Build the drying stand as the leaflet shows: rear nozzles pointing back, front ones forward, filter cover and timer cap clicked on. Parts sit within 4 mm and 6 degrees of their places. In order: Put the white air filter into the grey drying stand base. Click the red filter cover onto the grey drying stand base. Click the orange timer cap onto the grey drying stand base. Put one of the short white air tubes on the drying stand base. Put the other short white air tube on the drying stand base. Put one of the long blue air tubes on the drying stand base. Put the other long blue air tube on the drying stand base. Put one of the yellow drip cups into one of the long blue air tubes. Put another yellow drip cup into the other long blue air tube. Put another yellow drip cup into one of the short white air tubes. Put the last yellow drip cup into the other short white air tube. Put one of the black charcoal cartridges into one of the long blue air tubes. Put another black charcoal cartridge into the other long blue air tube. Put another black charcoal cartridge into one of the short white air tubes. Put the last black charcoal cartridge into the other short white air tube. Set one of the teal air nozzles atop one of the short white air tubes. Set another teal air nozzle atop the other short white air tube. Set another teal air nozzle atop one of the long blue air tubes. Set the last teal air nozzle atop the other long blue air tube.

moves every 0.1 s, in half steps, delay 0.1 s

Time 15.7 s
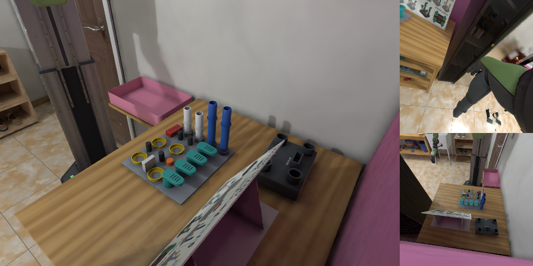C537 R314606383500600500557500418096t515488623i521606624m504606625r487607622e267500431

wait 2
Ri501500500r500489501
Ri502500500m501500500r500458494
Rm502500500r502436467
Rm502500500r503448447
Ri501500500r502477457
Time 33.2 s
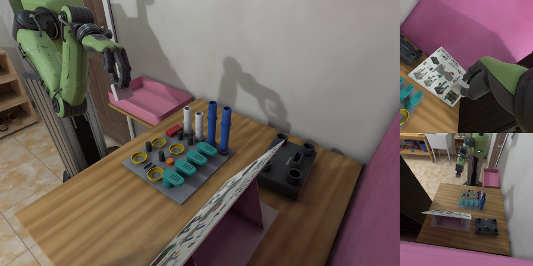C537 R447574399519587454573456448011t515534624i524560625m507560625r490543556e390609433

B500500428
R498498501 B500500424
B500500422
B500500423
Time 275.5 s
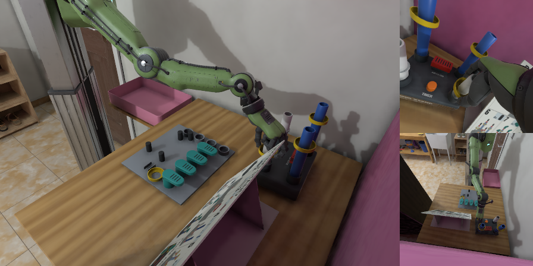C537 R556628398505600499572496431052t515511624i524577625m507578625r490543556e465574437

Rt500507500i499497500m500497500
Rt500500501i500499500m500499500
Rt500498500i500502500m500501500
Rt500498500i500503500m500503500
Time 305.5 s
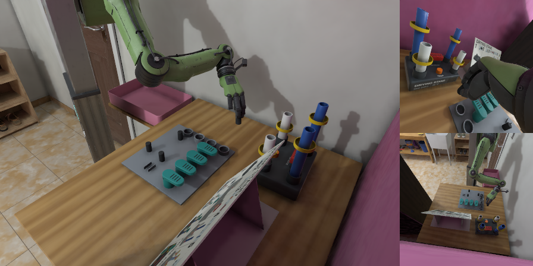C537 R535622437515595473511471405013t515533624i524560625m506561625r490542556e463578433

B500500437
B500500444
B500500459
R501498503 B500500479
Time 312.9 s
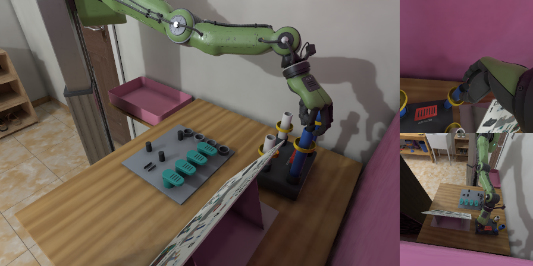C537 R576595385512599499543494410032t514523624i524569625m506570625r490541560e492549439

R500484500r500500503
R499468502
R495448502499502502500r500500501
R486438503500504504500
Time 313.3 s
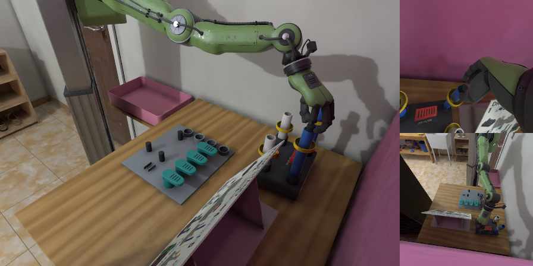C537 R576593385512599499543494410033t515523624i524570625m506571625r490540566e492549438

R468450503500508511500
R449472506497512516500
R437494510494516519500
R430508511492520518500
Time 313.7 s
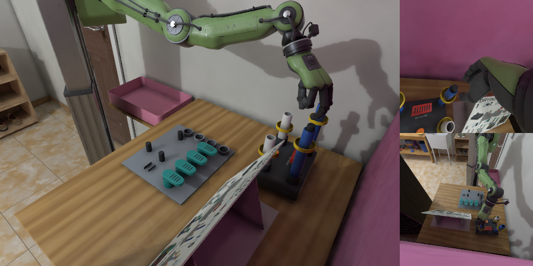C537 R570583386505600497538496408033t515523624i524570625m506571625r490540566e489550436

R426520515488522517500
R424526519485522513500
R422536523483522510500
R421544526480520506500
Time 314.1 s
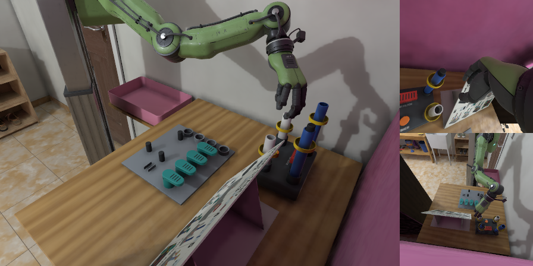C537 R555586389493599489525491403033t515523624i524570625m506571625r490540566e481559431

R418556532479518504500
R417562536478514501500
R418568538479508497500
R418572538481504494500
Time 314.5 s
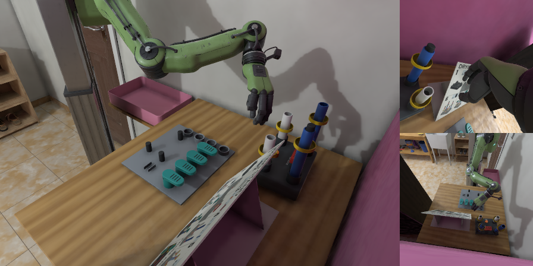C537 R539596394489596475513477404033t515523624i524570625m506571625r490540566e467568425

R420576539486500492500
R420576539491498492500
R420574537497498492500
R420574537501498492500
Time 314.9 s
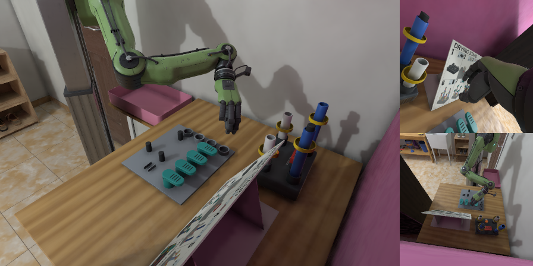C537 R522610401494593465511466407033t515523624i524570625m506571625r490540566e451573419

R419570536503498493500
R415566535507498494500
R413562534509498495500
R411560533511500496500
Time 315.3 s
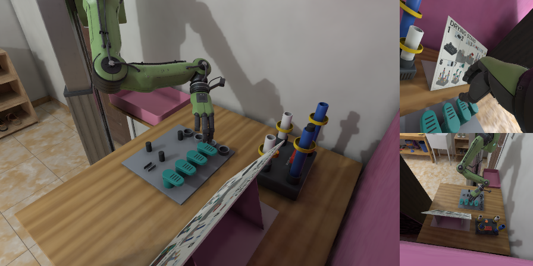C537 R505624408500594466511466406033t515523624i524570625m506571625r490540566e437574416

R409556532512502499500
R408552532513504499500
R406548531513506499500
R407544527513508499500
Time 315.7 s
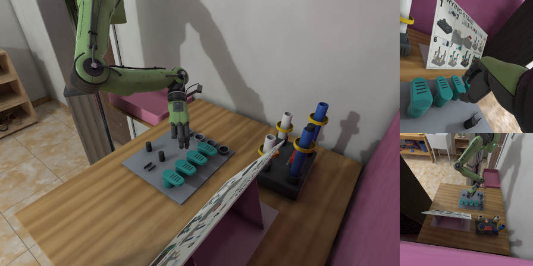C537 R486636415502596473509473404033t515523624i524570625m506571625r490540566e424573414

R421536522511510500500
R438528517508510501500
R462520512505508502500
R482512505
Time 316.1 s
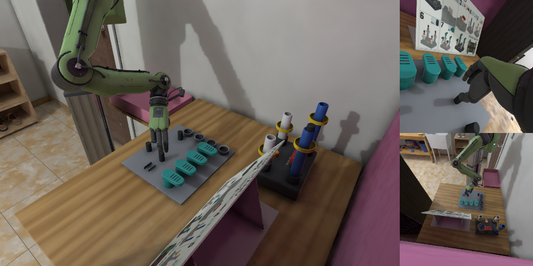C537 R470643419501598481503481402033t515523624i524570625m506571625r490540566e413573414

R495504502
hold
hold
hold
R502506501500504500500
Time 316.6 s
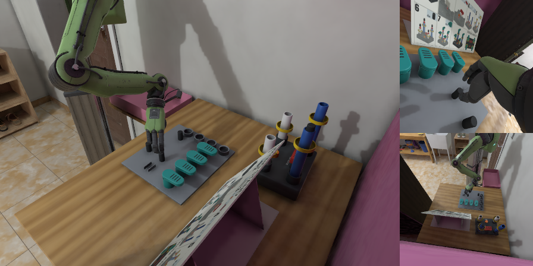C537 R467645420500598482501482402033t515523624i524570625m506571625r490540566e411573415

R502512501501510498500
R500518500500514500500
R500522500500516500500
R500524500500518500500
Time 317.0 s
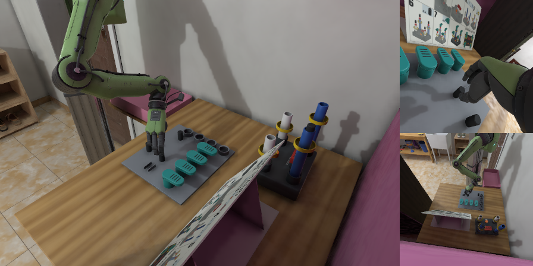C537 R467648420499598483494483402033t515523624i524570625m506571625r490540566e411576417

R502520501500516500500
R501514503500510500500
R499510502500506500500
R500506500500504500500
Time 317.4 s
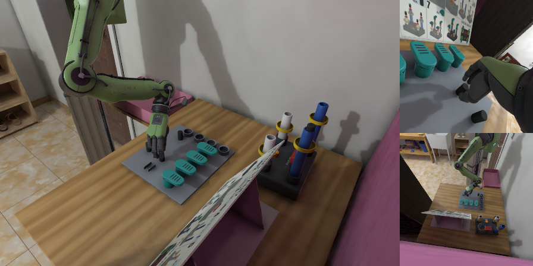C537 R468651420497599483485483403033t515523624i524570625m506571625r490540566e412581421

R500502500
hold
Rt500504500i500496500m500495500
Rt500505500
Rt500505500i500496500m500495500
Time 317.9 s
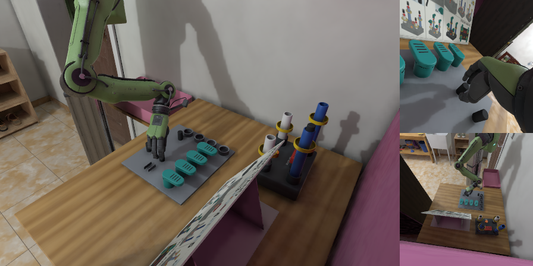C537 R468652420497598483483483403031t515523624i524570625m506570626r490540566e412582422

Rt500505500i500496500m500494500
Rt500504500i500496500m500495500
Rt500504500i500496500m500494500
Rt500504500i500495500m500494500
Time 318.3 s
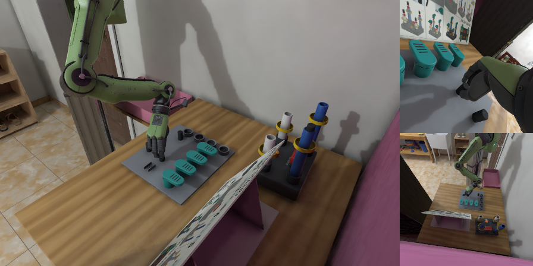C537 R468652420497598483484483403019t515530624i524564625m506562626r490540566e412582422

Rt499500500i500495500m500499499
Ri500495500
Rt500507498i499499499m500496498
Rt501515496i499498499m500492498r500500497
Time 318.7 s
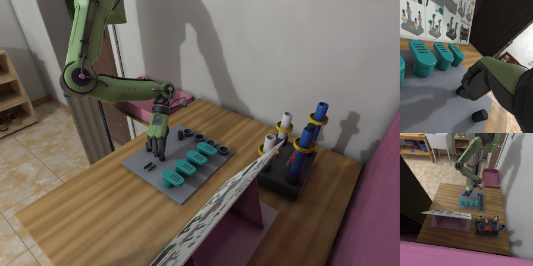C537 R468652420497598483484483403016t515529625i524560626m506561625r490540566e412582422

Rt502517495i499496498
R500498500t502515496m499492497r500500497
R500494500500496500500i499494498m499491496r500500497
R500486500500492500500t501514496r500500497
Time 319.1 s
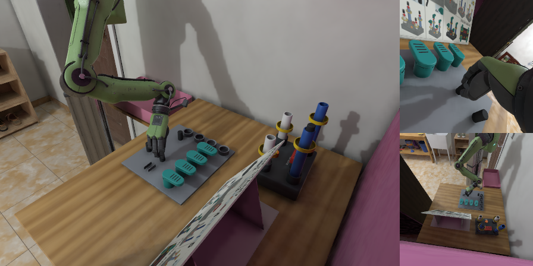C537 R468652420497598483484483403014t516532624i524561625m507560626r490540563e412582422

R500480500500486500500r500500497
R498476499500484500500t500515496r500500497
R498478499500482500500t501515495i499493498
R499480502500484500500t501516495r500501497
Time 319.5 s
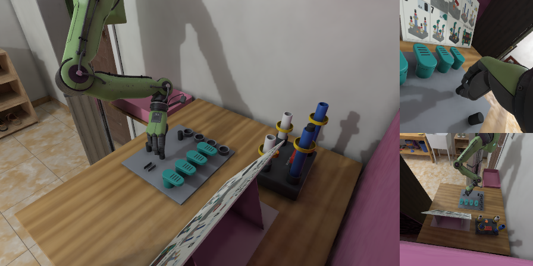C537 R468648420499598483492482402013t516532624i524561625m506560626r490541560e411578419

R501486503500488500500
R499490502500492500500m500491496
Rt500517494i498493497r500501499
R500498500
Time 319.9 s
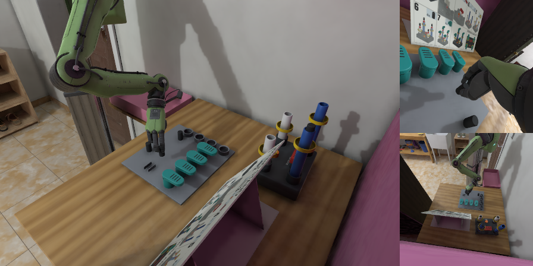C537 R468645420500599483501483401013t516532624i524560625m506560626r490541557e411573415

Rm499490496r500501499
hold
hold
R503496499500498500500
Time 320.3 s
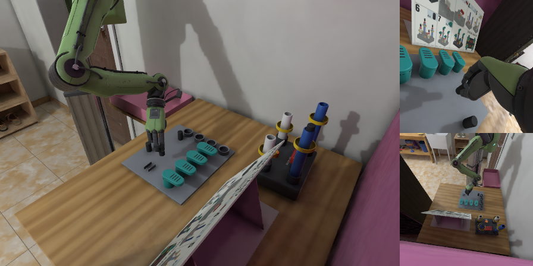C537 R468645420500598483501483402013t516532624i523560625m506560626r490543556e411573415

R509490500497496501500t501518494i499492498
R523480497495492502500
R539470495493488501500
R555462494489486504500t501519494
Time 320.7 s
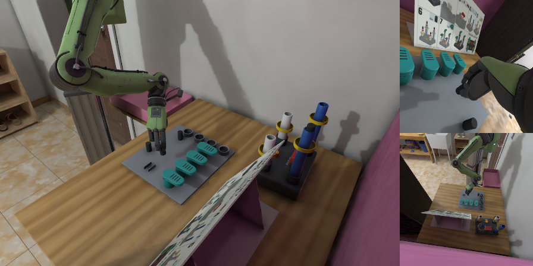C537 R470643420500598481504481402013t516532624i524560625m506560626r490543556e413573414

R564456493489486506500
R569454493488484508500
R569454493489484510500
R569456493491484511500
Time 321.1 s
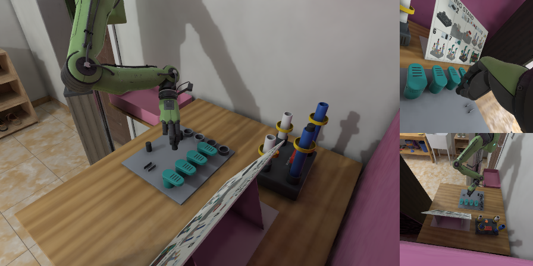C537 R482634418499597474515475404013t516532624i524560625m506560626r490543556e422572413

R569458491491486511500
R568462490493486512500
R565464491494486513500
R565468491496488514500
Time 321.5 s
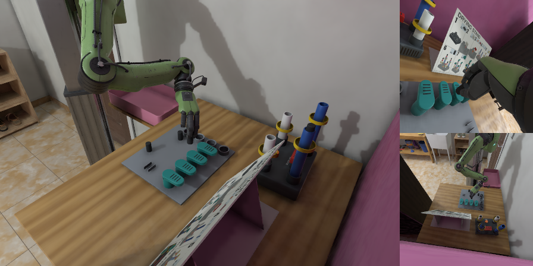C537 R496626416493594468528471408013t516532624i524560625m506560626r490543556e432574415

R563472490498490514500
R563474490501492513500
R561474490501494512500
R559474489502496510500
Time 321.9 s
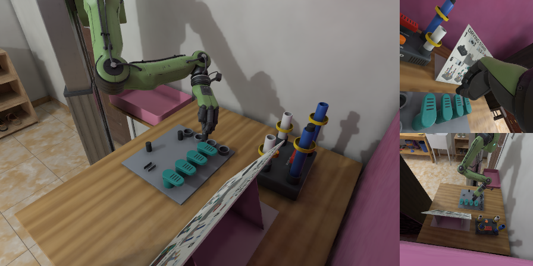C537 R509620415486593466537473411013t516532624i524560625m506560626r490543556e441576418

R556476487503500508500
R546478490504502506500
R536482492505502504500
R524486495
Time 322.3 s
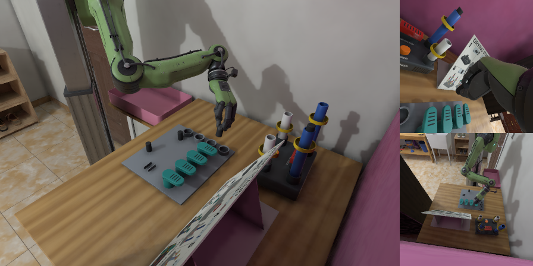C537 R520615412480593468539478411013t516532624i524560625m506560626r490543556e451578423

R517490496502500501500
R507494499
hold
Rt500518494i499491497
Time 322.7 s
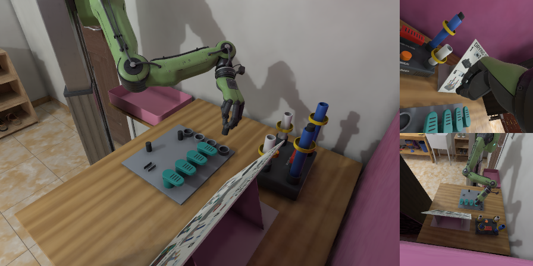C537 R524613412479593470539480410013t516532624i524560625m506560626r490543556e454578424

hold
B500500501
B500500511
B500500526
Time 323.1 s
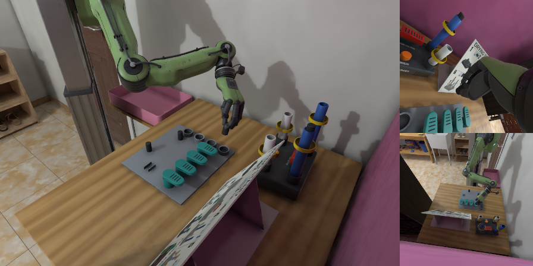C537 R524613412479593470539480410013t515532624i525560625m506560626r490543556e454578424

R501498503 B500500539
B500500537
B500500522
hold
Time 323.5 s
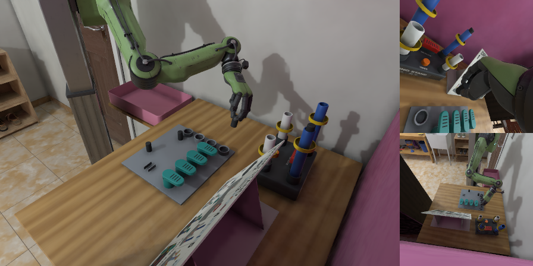C537 R533613424482593468547480414013t515532624i525560625m506560626r490543556e462578430

R497500496
hold
hold
hold
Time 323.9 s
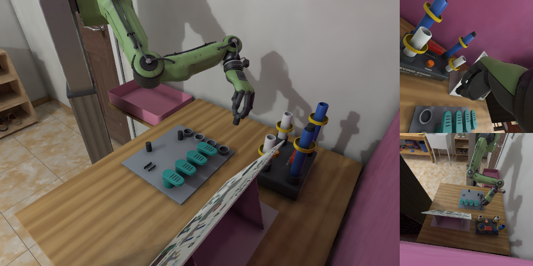C537 R534613425482593468548480415013t515532624i525560625m506560626r490543556e463578431

hold
hold
hold
R500508500e500508500
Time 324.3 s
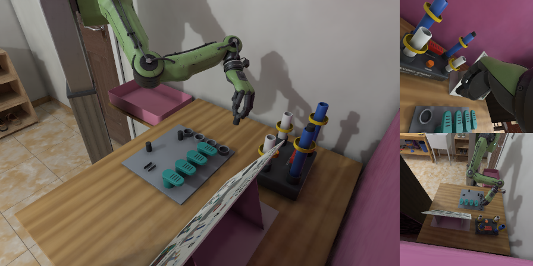C537 R534613425482593468548480415013t515532624i525560625m506560626r490543556e463578431

R500522500t502518494i497491497e500522500
R500540500e500538500
R500550500e499548502
R501554503e499550502
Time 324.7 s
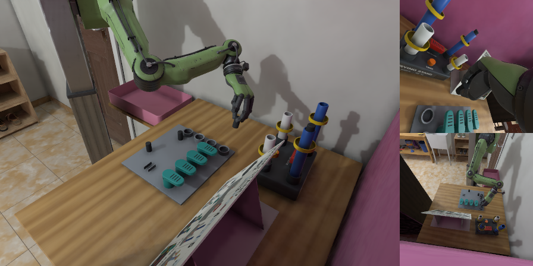C537 R534617425482593468548480414013t515532624i524560625m506559626r490543556e463582431

R501548503e500548500
R501534503e503542499
R500516500
hold
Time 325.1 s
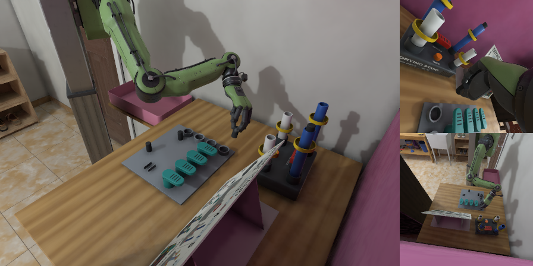C537 R534626425482593468548480414013t515532624i523560625m506559626r490543556e463592431

hold
hold
hold
R514490496501502503500
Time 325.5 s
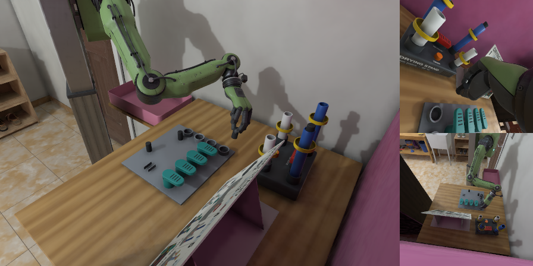C537 R534627425482593468548480415013t515532624i523560625m506559626r490543556e463592431

R531476490503502504500
R552458485506502506500
R564444483509502508500
R573430481512498507500
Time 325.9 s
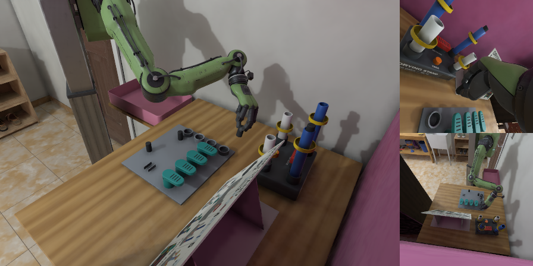C537 R540623423479593470547483414013t515532624i523560625m506559626r490543556e469591433

R574424482513492505500
R576420483515488502500
R575420485514484499500
R574424487513480493500
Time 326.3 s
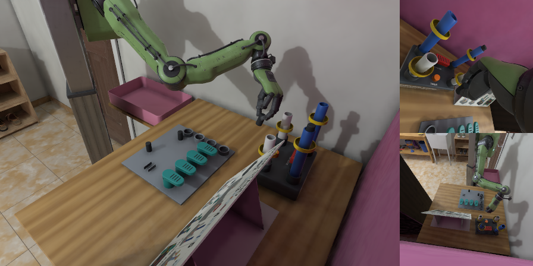C537 R553610420475594478550493414013t515532624i523560625m506559626r490543556e483583440

R571428487512478491500
R571434487510478490500
R569440488510478487500
R568448490507478483500
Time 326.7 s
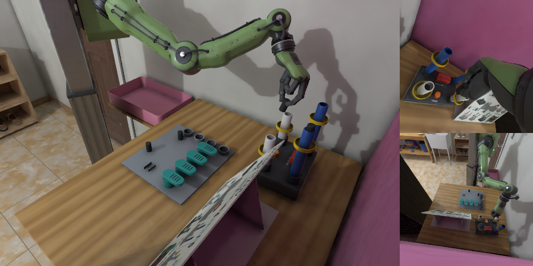C537 R570593417482597485563499422013t515532624i523560625m506559626r490543556e493572445

R567456492505480482500
R566466496505480482500
R564478501505482482500
R559492505504486484500
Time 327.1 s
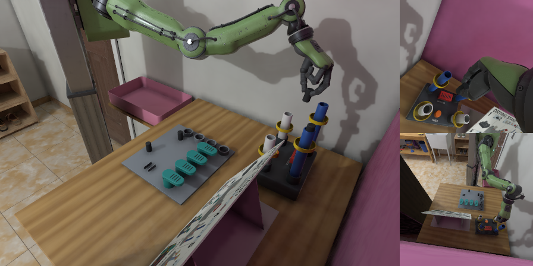C537 R584584415495599488573496432013t515532624i523560625m506559626r490543556e500562449

R552504509505488487500
R538512510504492489500
R525516509502496492500
R515516506
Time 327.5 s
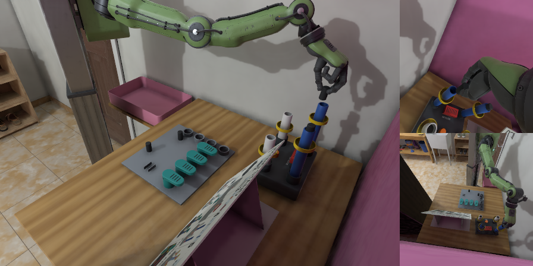C537 R595584417505600492579491439013t515532624i523560625m506559626r490543556e503556453

R508512502501500498500
R502506501
hold
R500498500500500500500
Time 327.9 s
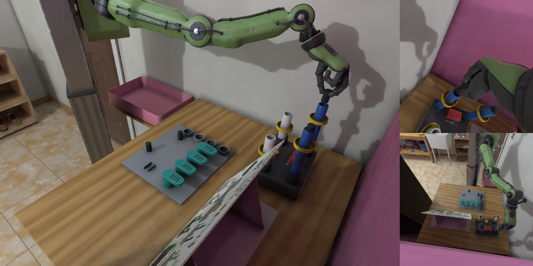C537 R597587418507599493579490439013t515532624i523560625m506559626r490543556e504556454

hold
hold
R500504500
R498508499
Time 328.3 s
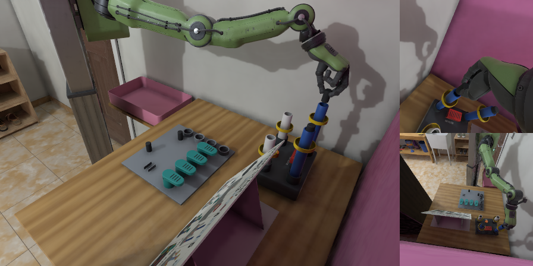C537 R597587418507599493579490439013t515532624i523560625m506559626r490543556e504555454

R498510499
R499510502500502500500
R499512502
R499512502
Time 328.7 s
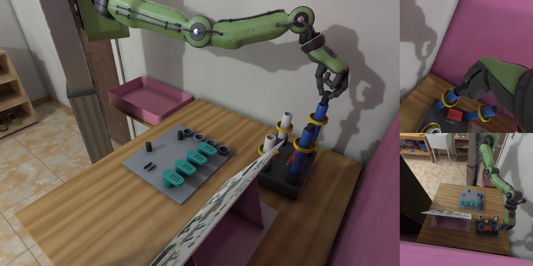C537 R597588418507600493578490439013t515532624i523560625m506559626r490543556e504556454

R500512500
R500512500
R500508500
hold
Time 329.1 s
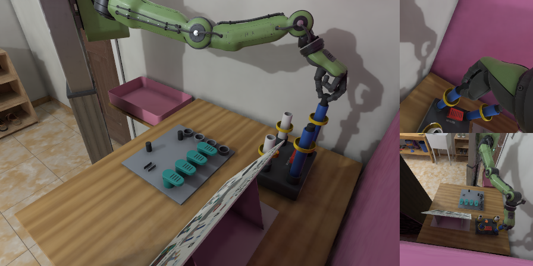C537 R597591418507599493578490438013t515532624i523560625m506559626r490543556e504557454

hold
R500506500501504498500
R497504501503510495500
R496504500504516493500
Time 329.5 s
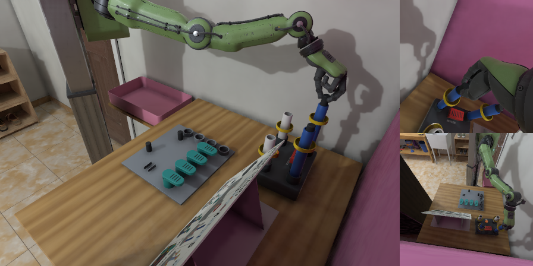C537 R597591418508599493577489437013t515532624i523560625m506559626r490543556e503558454

R495504497506518490500
R495504497504518489500
R496502500504516489500
R497502501505514491500
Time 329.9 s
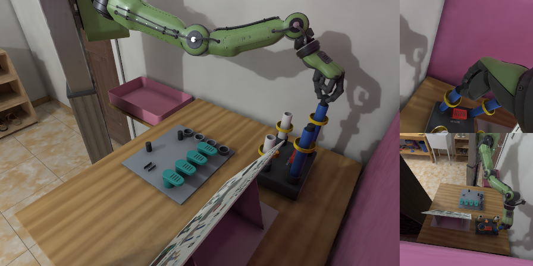C537 R596591417515599495568486428013t515532624i523560625m506559626r490543556e501562453

R498502499503510495500
R498500499
R500496500500502500500
R500494500
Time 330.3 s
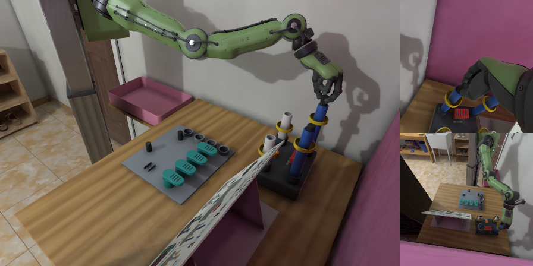C537 R596591417518598496563485424013t515532624i523560625m506559626r490543556e500565452

R500492500
R499492502
hold
R502496501499496502500
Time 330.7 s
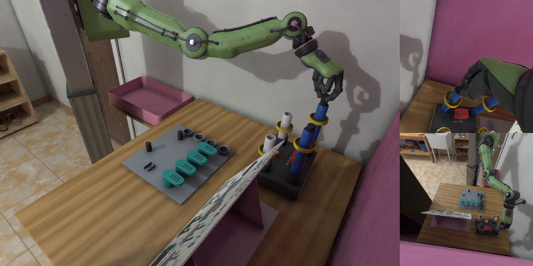C537 R596590417518598496563485424013t515532624i523560625m506559626r490543556e500564451

R504498500497492505500
R503498502495488509500
R505498503494484510500
R505500503494482510500
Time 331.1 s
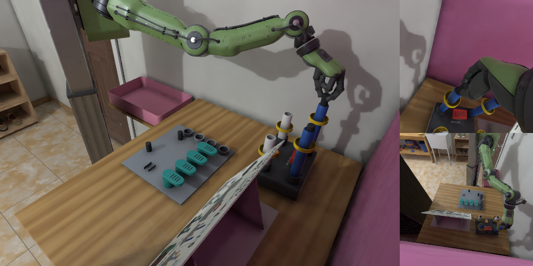C537 R596590417514599495568486428013t515532624i523560625m506559626r490543556e501563452

R505498503494482510500
R502500501495486509500
R502500501497492505500
R500502500499496502500
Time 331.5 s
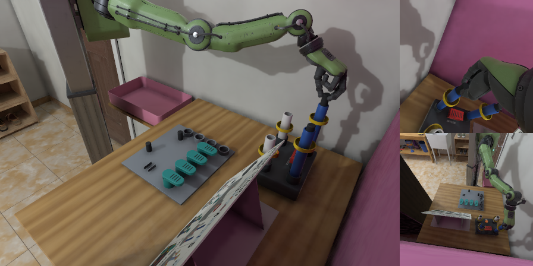C537 R597590418509599493576489436013t515532624i523560625m506559626r490543556e503558454

R500504500499498502500
R500508500
R500510500
hold
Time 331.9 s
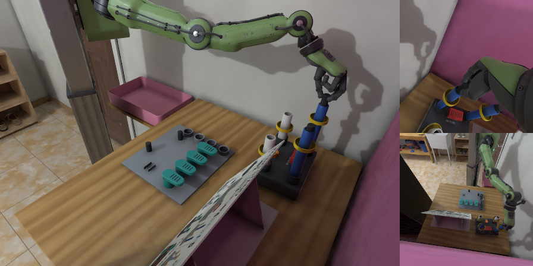C537 R597591418508599492578489438013t515532624i523560625m506559626r490543556e503558454

R500508500
hold
hold
R499504502503504499500
